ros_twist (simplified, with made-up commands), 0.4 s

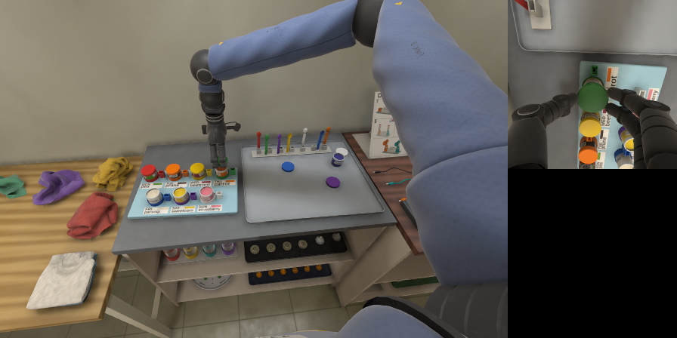R 787 -63 116, 0 1 -100, -98 20 0, 48, tips 0 -36 176, 15 34 178, -15 34 178. Base. Head -15 46. Camera 136 -25 719, 67 -18 -72, -26 -97 0

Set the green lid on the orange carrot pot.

twist: {linear: {x: 0.001, y: 0.004, z: -0.010}, angular: {x: 0.00, y: 0.00, z: 0.00}}
gripper: {position: 0.033}
thumb: {thumb_x: 0.000, thumb_y: 0.000, thumb_z: 0.000}
index: {index_x: 0.000, index_y: 0.000, index_z: 0.000}
middle: {middle_x: 0.000, middle_y: 0.000, middle_z: 0.000}
cmd_vel: {linear: {x: 0.000, y: 0.000}, angular: {z: 0.000}}
head: {pan: 0.00, tilt: 0.00}
